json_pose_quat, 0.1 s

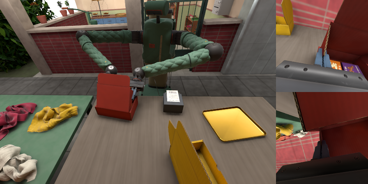R 928 -250 120, 97 1 -26, -1 100 0, 2. L 927 -37 117, 97 1 -26, 1 -100 1, 2. Base. Camera 1466 176 635, -74 -23 -63, -25 97 -6
{"right": {"position": [0.928, -0.250, 0.120], "rotation": [0.610, -0.002, 0.792, 0.002], "gripper": 0.002}, "left": {"position": [0.927, -0.037, 0.117], "rotation": [0.000, 0.793, 0.006, 0.609], "gripper": 0.002}, "base": [0.000, 0.000, 0.000]}

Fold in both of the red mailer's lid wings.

{"right": {"position": [0.928, -0.250, 0.119], "rotation": [0.608, -0.004, 0.794, 0.004], "gripper": 0.000}, "left": {"position": [0.927, -0.038, 0.118], "rotation": [0.000, 0.795, 0.002, 0.607], "gripper": 0.001}}
